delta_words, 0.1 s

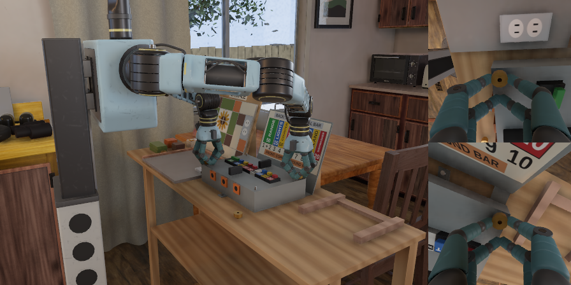R 258 417 1125, 0 100 -1, 81 0 -58, 18, tips 17 -17 130, 19 17 130, -19 5 126, -19 -4 125. L -25 418 1281, 0 100 -1, 88 0 47, 18, tips 18 17 130, 19 -17 131, -19 -4 126, -19 6 126. Base. Camera 497, 0 26 96, 100 2 0

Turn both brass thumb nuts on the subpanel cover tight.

R left 1 up 2 cw 1 close 15t502528484i497458469m500472479r500526479 L left 2 up 2 near 1 cw 4 close 1t500502500i500498500m500498500r500502500 B500500500
